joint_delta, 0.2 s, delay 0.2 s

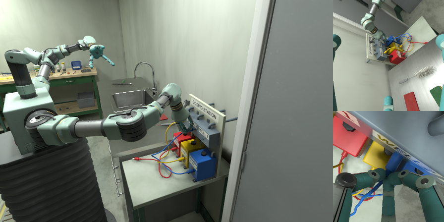R joints 99 50 -92 78 -129 97 -79, 629 -391 1077, 35 -9 -93, -20 -98 2, 0, tips 0 -13 145, 4 5 141, -2 2 146. L joints 146 54 -127 85 -26 86 150, 438 199 1393, 2 -93 -37, -89 16 -44, 142, tips 0 82 147, 71 -41 147, -71 -41 147. Torso joints 395. Base. Camera 52 -1006 1580, 54 73 -42, 80 -60 -2

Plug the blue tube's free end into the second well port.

R500525503561477494545546t500534474i470480468m539476451 L499500500499500501499500 B501500501
